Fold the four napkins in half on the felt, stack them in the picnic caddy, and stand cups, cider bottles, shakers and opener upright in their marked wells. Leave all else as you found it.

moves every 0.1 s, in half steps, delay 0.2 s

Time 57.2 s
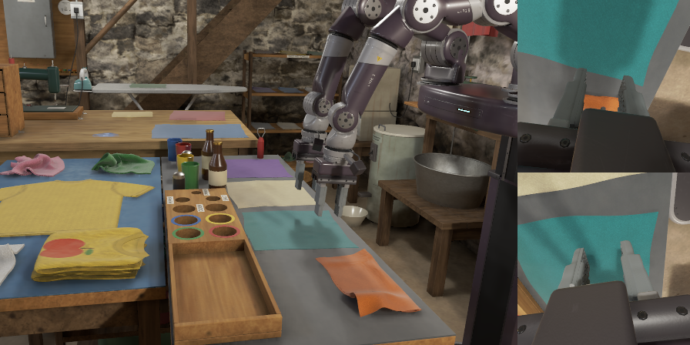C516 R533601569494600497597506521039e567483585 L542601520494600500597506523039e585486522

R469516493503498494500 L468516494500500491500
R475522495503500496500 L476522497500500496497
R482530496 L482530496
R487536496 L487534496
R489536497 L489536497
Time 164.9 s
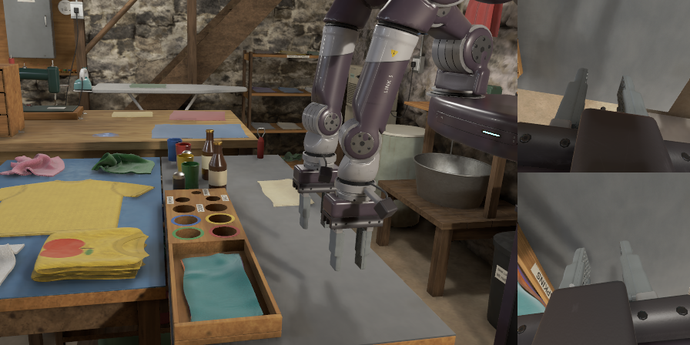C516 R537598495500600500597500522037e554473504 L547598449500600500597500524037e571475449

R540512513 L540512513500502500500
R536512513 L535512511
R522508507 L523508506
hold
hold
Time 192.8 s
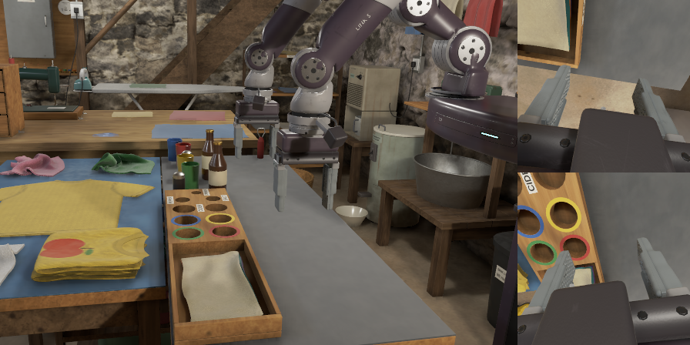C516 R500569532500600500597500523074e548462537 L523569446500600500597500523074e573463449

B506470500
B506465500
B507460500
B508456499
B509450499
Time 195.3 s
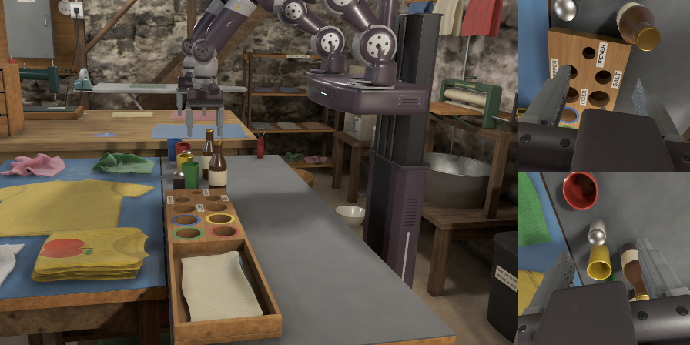C516 R438569678500600500597500522074e486462683 L460569592500600500598500522074e510463595

B507463500
B505469500
B504475500
B504480500
B503486500
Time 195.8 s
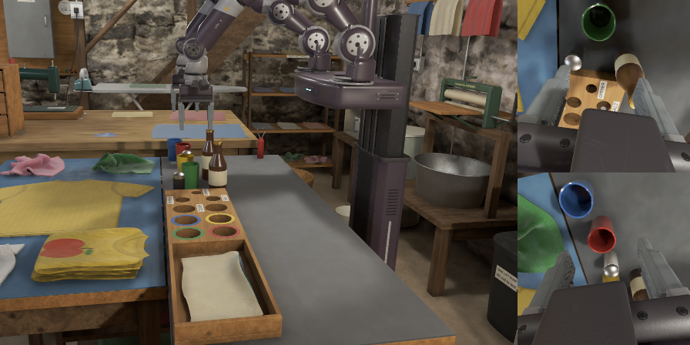C516 R430569698500600500597500522074e479462701 L452569612500600500598500522074e502463613

B501492499
hold
hold
hold
hold
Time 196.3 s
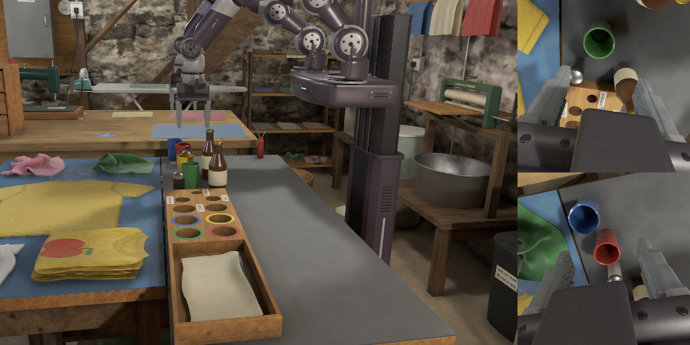C516 R428569703500600500598500522074e477462705 L450569617500600500598500522074e501463617

hold
R496516500 L499514503
R491532500 L498532501
R487542500 L498544501
R484548499 L496550500
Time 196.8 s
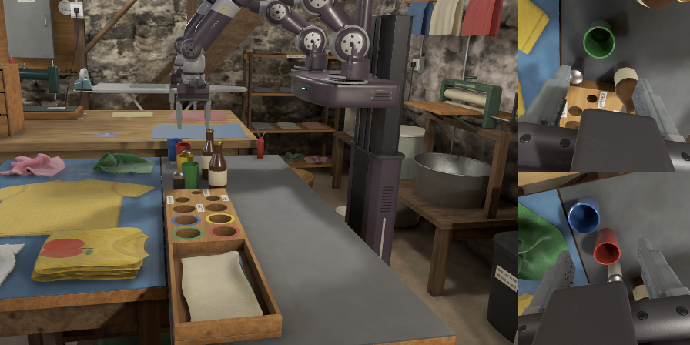C516 R428572703500600500598500522074e475465705 L450572617500600500598500522074e499466617

R481556499 L495556503
R479558499 L495558503
R482556500 L496556502
R484552499 L496550502
R486544498 L496542502
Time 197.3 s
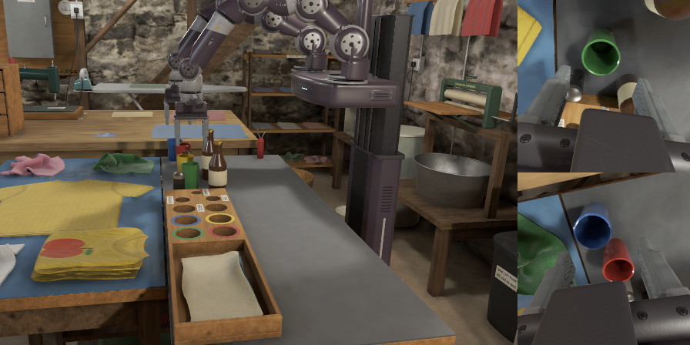C516 R422587703500600500598500522074e469480705 L448587617500600500598500522074e494478617

R488534499 L496534502500498500500
R494518501 L501520502
R500504500
hold
hold
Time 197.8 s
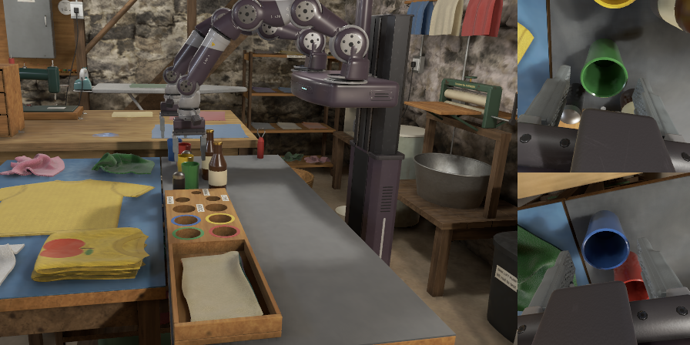C516 R418597703500600500598500522074e467489705 L447596618501600500597499523074e492485618

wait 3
R502498499 L502498499
hold
hold
R504508498 L503510496
R506520499 L503520496
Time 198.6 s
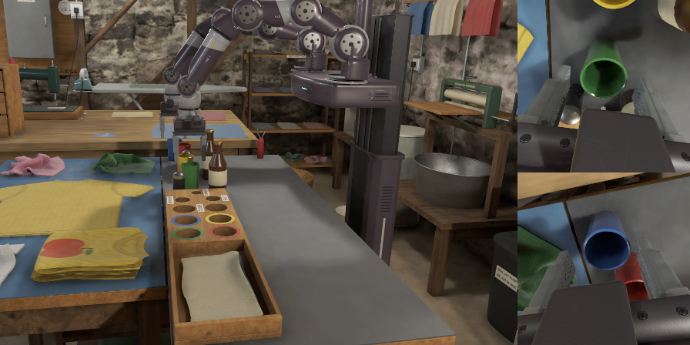C516 R418596703500600500598500522074e467489705 L447596618500600500597500523074e492485618

R506528499 L501528497
R504532498 L502532499
R502530499 L504530498
R504524500 L504524500
R504512498 L504514500
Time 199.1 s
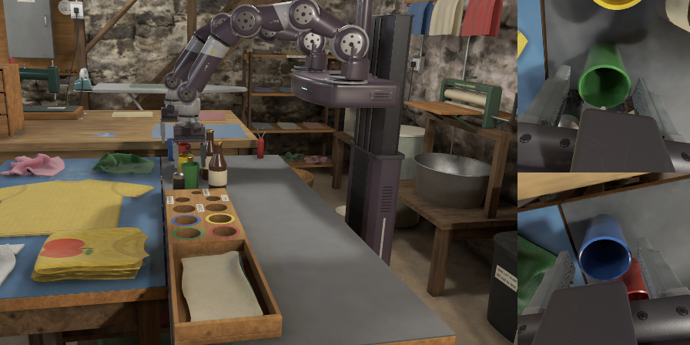C516 R419604703500600500598500522074e466495705 L447603617501600500597499523074e490492618

hold
R502496499
hold
R503498501500500500497 L502498499501500502497
hold
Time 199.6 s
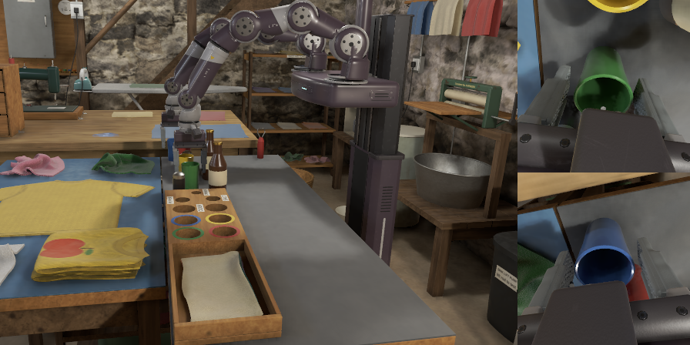C516 R419606702500600500598500522074e466497705 L447606617500600500597500523074e490494618

R502498499500500500497
hold
R502496499500500500497
L502498499500500500497
R502498499500500500497
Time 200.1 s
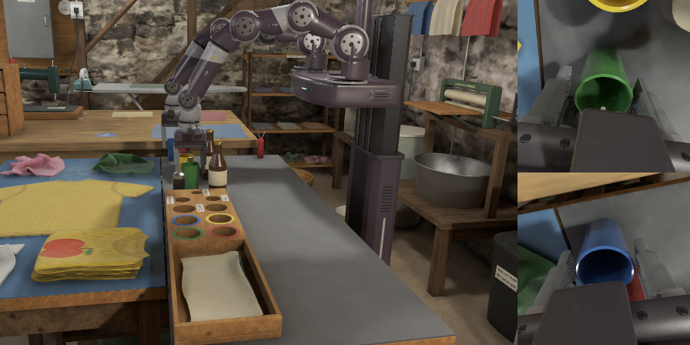C516 R419606703500600500598500522065e466497705 L447606617500600500597500523071e490493617

L502498499500500500497
R502498499500500500497
L502498499500500500497
R503498501500500500497
L503498501500500500497
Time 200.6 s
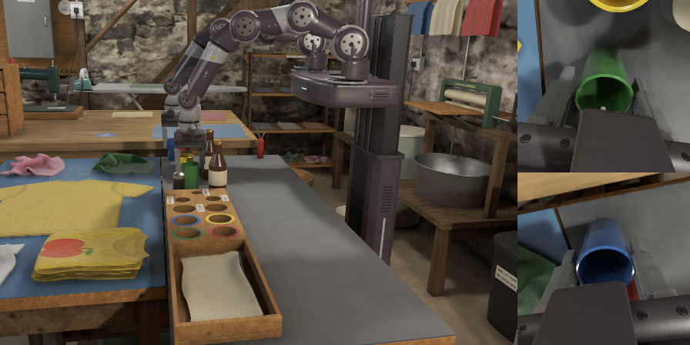C516 R419606702500600500598500522059e466497705 L447606617500600500597500523062e490494617

R504498498501500502497
L502498499500500500497
hold
hold
hold
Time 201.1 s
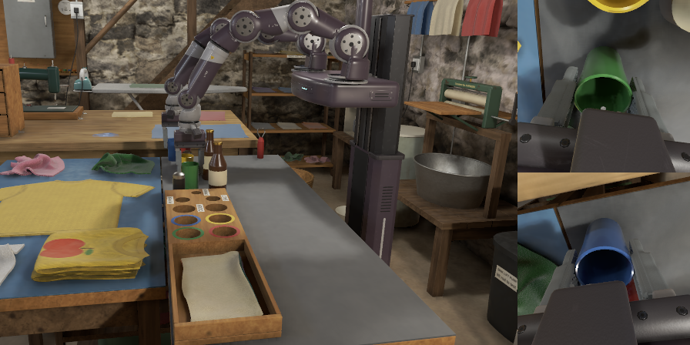C516 R419606702500600500598500522057e466497705 L447606617500600500597500523058e490494618

hold
R503480501 L504482498
R503462501 L504462498
R502450499 L503450501
R504444498 L503446501
R504438498 L496440502
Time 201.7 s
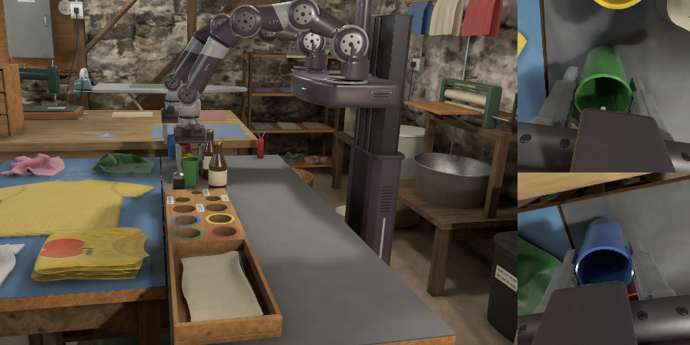C516 R419600703500600500597500522057e466491705 L447600617500600500597500523058e491488617

R504438495 L491438505
R508442494 L485442510
R508446494 L481446512
R508454494 L481454512
R508462494 L483462511
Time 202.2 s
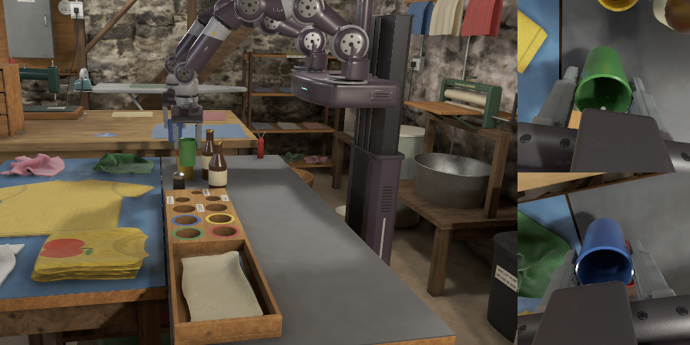C516 R420584702499600500597501522057e470478704 L444584619500600500597500523058e493478619

R507478496 L492478506
hold
hold
R502498499
hold
B500504500
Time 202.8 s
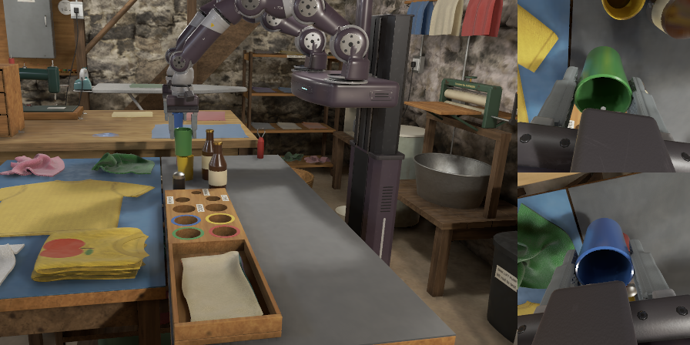C516 R421579701500600500597500522057e471474704 L441579621500600500597500523058e494476619

B500512500
B500521500
B501530500
B501538501
B501545501
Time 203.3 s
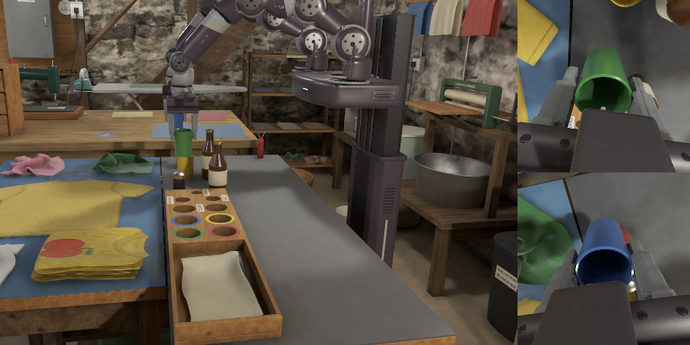C516 R422579693500600500597500522057e473474695 L443579613500600500597500523058e495476611

B500551501
B501556501
B501560501
B501564501
B501567501
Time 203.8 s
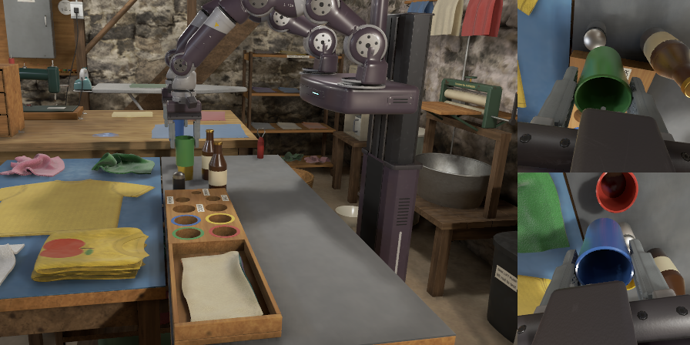C516 R428579664500600500597500523057e479474667 L449579584500600500597500523058e501476583

B501569501
B501569501
B501569501
B501567501
B501564500
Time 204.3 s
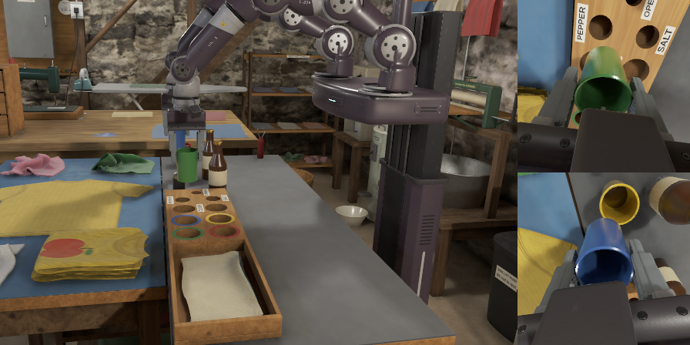C516 R436579626500600500597500523057e486474630 L457579546500600500597500523058e509476545

B501560500
B501556501
B501549501
B501543501
B500535501
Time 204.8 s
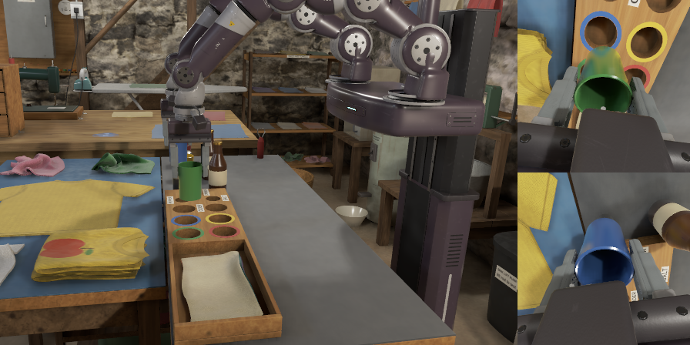C516 R442579594500600500597500523057e493474598 L464579514500600500597500524058e516476514

B500528500
B500520500
B500511500
hold
hold
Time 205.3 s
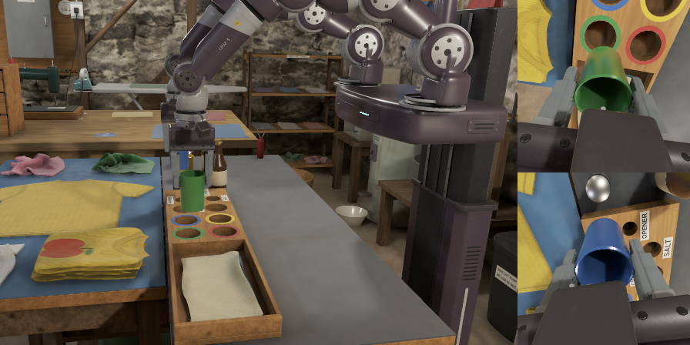C516 R446579580500600500597500523057e496474584 L467579500500600500597500524058e519476500

hold
hold
hold
L499508503
L494522510500502500500
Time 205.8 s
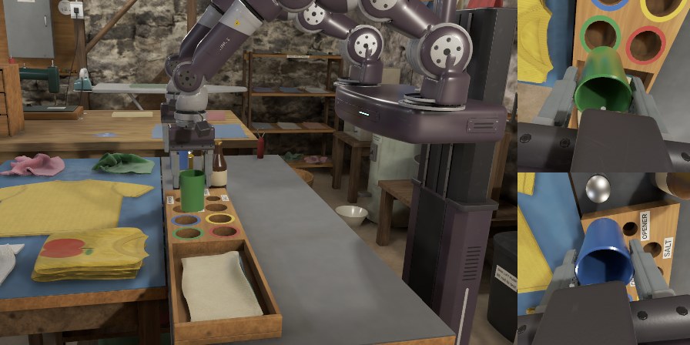C516 R445579581500600500597500523057e496474585 L467579501500600500597500524058e519476500

L490532512
L492536511501502502500
L497538508
L501538502
L504534498
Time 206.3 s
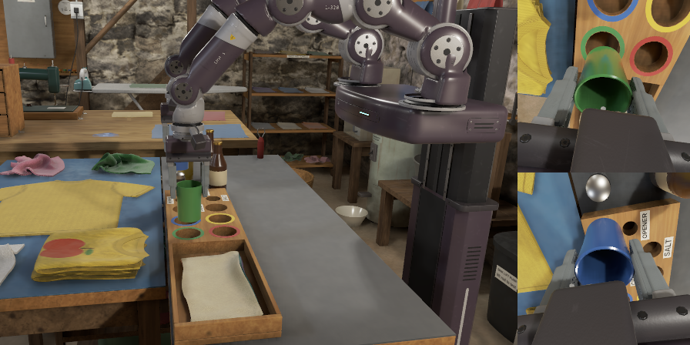C516 R445579581500600500597500523057e496474585 L464588504500600500597500522058e516484502

L502528499
L502514499
hold
hold
L500500504
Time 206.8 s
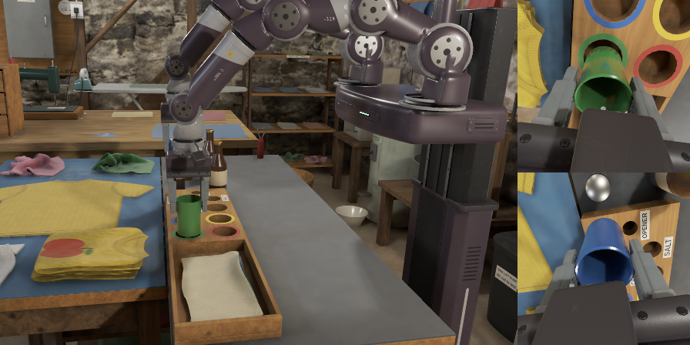C516 R445579581500600500597500523057e496474585 L464595504500600500597500522058e515490502

L499504507
L500502504
hold
hold
hold
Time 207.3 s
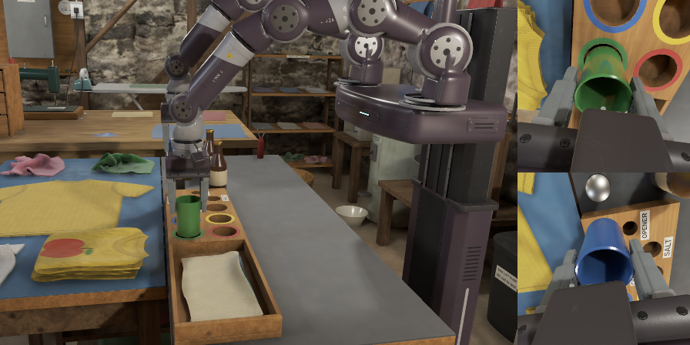C516 R445579581500600500597500523057e496474585 L464595505500600500597500522058e515491503

L504502498
L502508499
L502510499
L502508499
hold
hold
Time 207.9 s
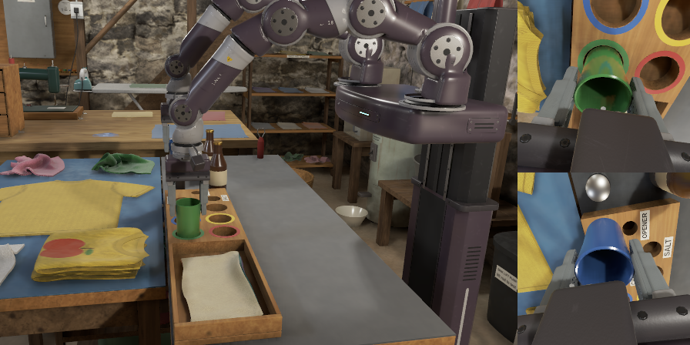C516 R445579581500600500597500523057e496474585 L464598505500600500597500522058e515493502

hold
L504504498
L504508498
L502510499
L502510499
L502510499
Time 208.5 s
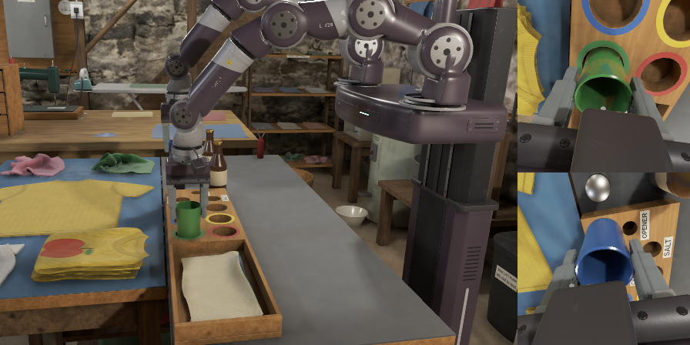C516 R445579581500600500597500523057e496474585 L464599505500600500597500522058e514494502

L502510499
L504510500
L504508500
L504504498
hold
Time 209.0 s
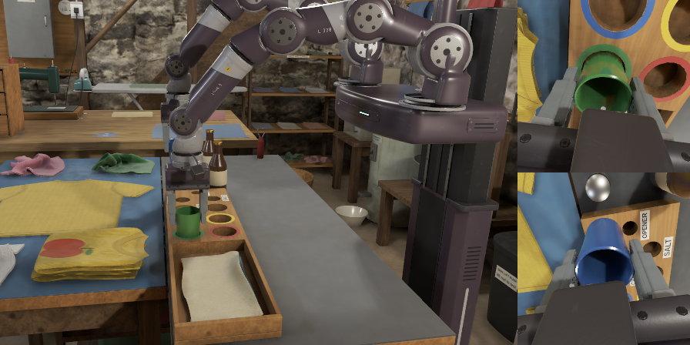C516 R445579581500600500597500523057e496474585 L464603505500600500597500522058e514497503

hold
L502502499500500500514
hold
hold
hold
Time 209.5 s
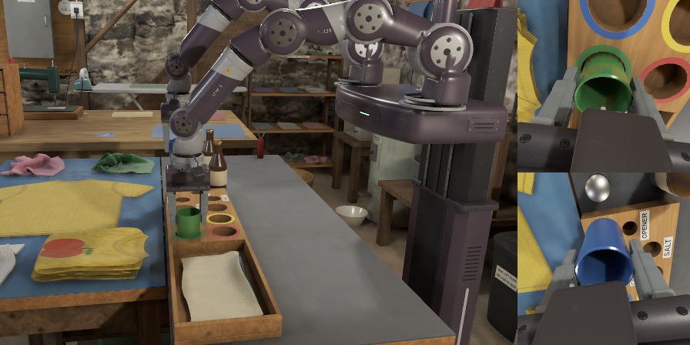C516 R445579581500600500597500523057e496474585 L464604505500600500597500522072e514498502

hold
hold
L502478499
L502460499
L504454500
L504454500
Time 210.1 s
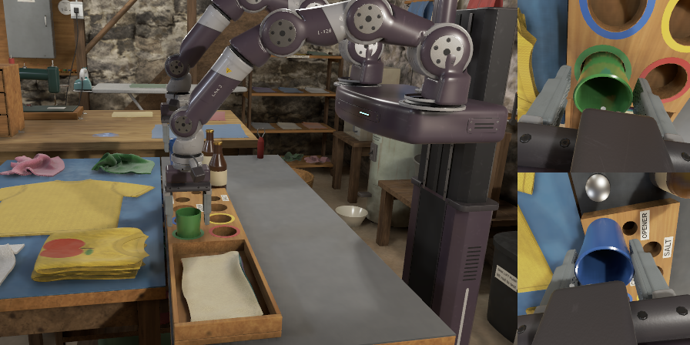C516 R445579581500600500597500523057e496474585 L463601505500600500597500522072e514494502

L502460499
R502498499500502500500 L502470499500502500500
L502482499500504500500
hold
hold
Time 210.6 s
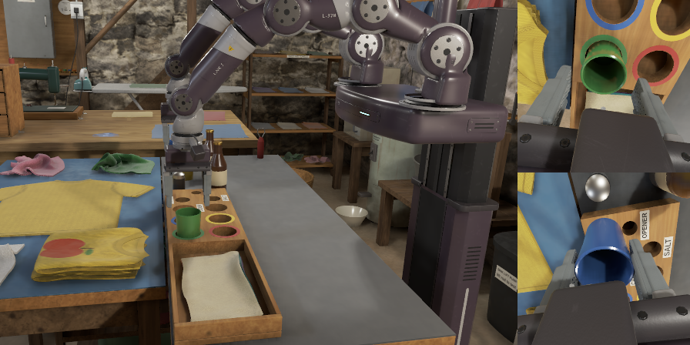C516 R445579581500600500597500522057e496474585 L464591505499600500598501521072e516487502

hold
R506496490500504500500 L504490495500508500500
R508496480500506500500 L507482492500518500500
R510498468500504500500 L511482487500522500500
R514500454500502500500 L515482481500522500500
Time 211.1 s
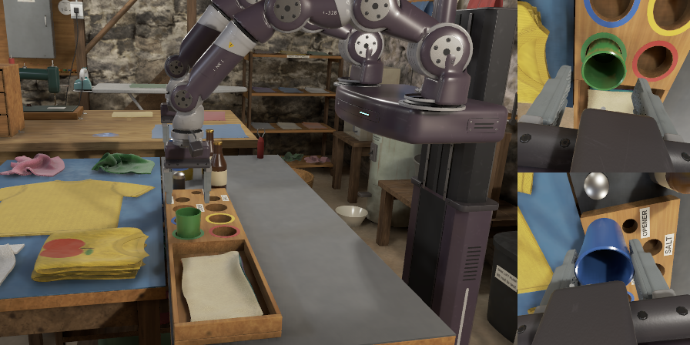C516 R446579579500600500598500520057e496474583 L464589504500600500599500514072e516485502

R519500438 L521484475500522500500
R522500425500498500500 L523484470500522500500
R523500415500494500500 L526486464500520500500
R524500408500494500500 L529488460500520500500
R525502406498494501500 L531488456499518498500
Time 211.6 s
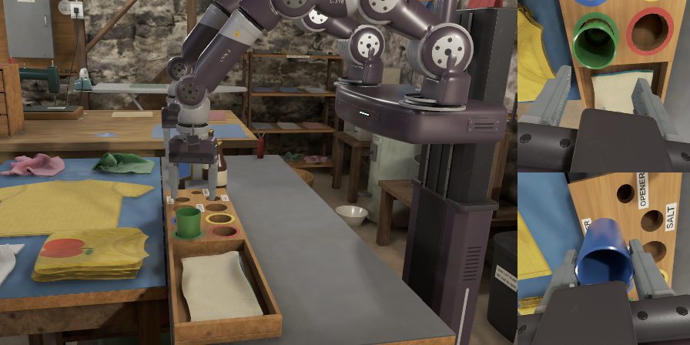C516 R450580561500600500598500521057e498473572 L469585497499600500600501493072e519478498

R527504405498492501500 L535488455499518498500
R525506410500494500500 L534488453500518500500
R523506418500496500500 L534490453500516500500
R519506429 L533490456499514498500
R517506442 L531488459500514500500
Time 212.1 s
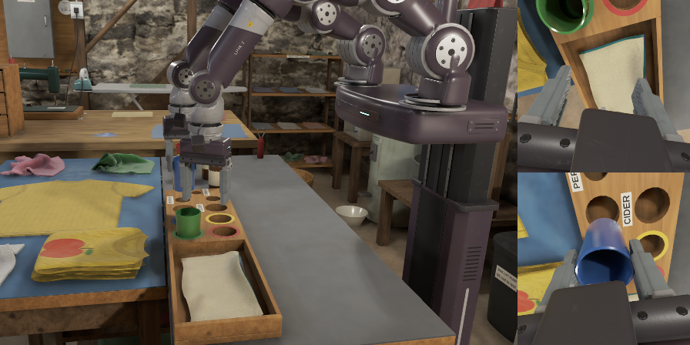C516 R457582536500600501596500526057e502476557 L478582484500600500597501476072e523472490

R514508457498502501500 L528488463500514500500
R510508468498504501500 L524488465499512498503
R507508483500506500500 L522488468499512498500
R503510494500506500500 L521488471500514500500
R504520498 L520490474500518500500
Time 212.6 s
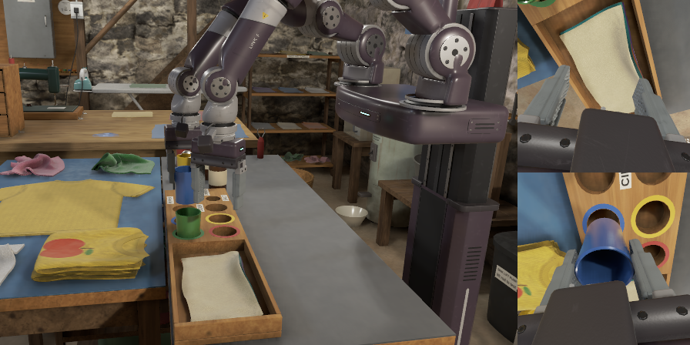C516 R460585525500600501597500524057e504481551 L485580474500600501593500464075e527467484

R503532501 L519488476500520500500
R501540502 L518488475500518500500
R501540502 L516490478499516498500
R504524503498500501500 L511494487497510499500
L505496497498504501500
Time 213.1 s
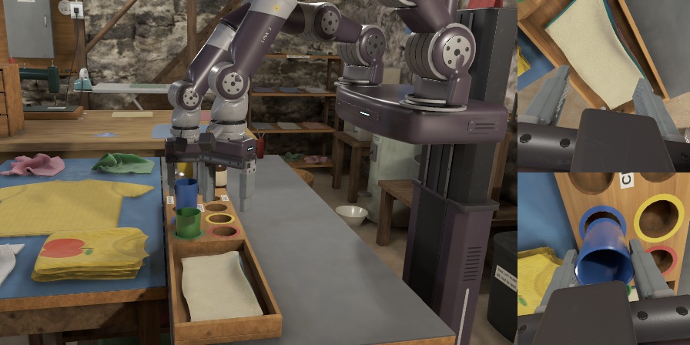C516 R460594524500600501597500523057e503488550 L489577466500600501586500448075e530464479

R501496502
hold
hold
hold
L499498503
R502498504
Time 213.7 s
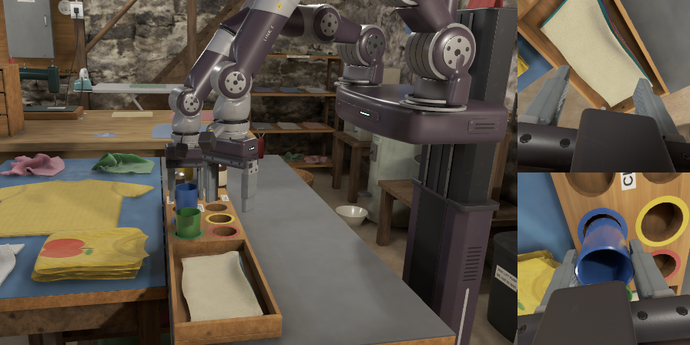C516 R460595524500600500597500523057e503489550 L490577466500600500585500447075e530464479

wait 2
L501498502
hold
R501500502
R501502502
R501506502
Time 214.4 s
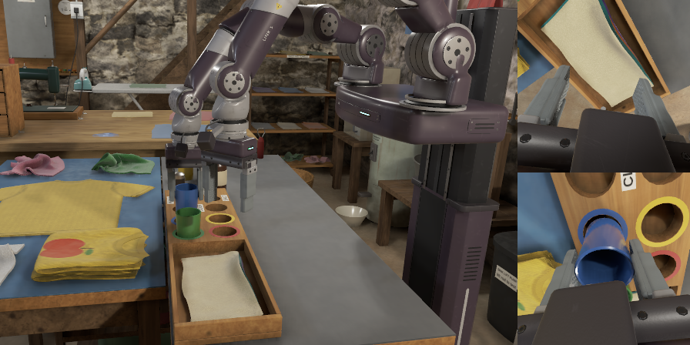C516 R460595524500600500597500523057e502489550 L489577466500600500585500447075e530464479

R501506502
R503506501
R503508501
hold
R502500504
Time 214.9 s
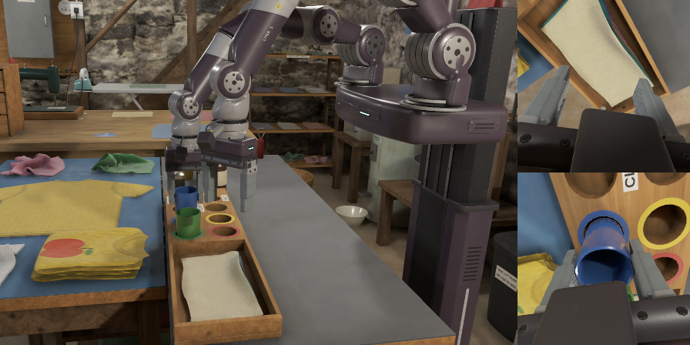C516 R460598524500600500597500523057e502491550 L489577466500600500585500447075e530464479

hold
hold
hold
R503504501
R503512501
R501514502
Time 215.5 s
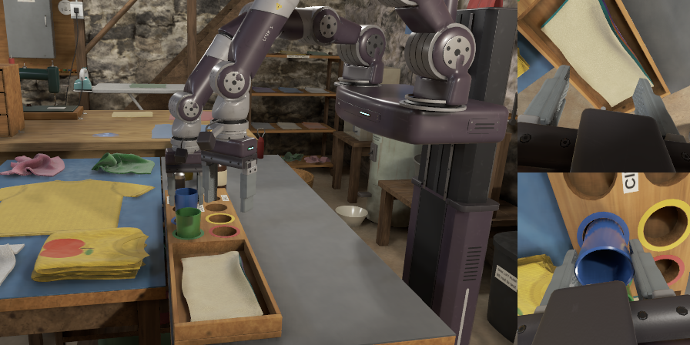C516 R460598524500600500597500523057e502491550 L489577466500600500585500447075e530464479

R501514502
R501512502
R503512501
hold
hold
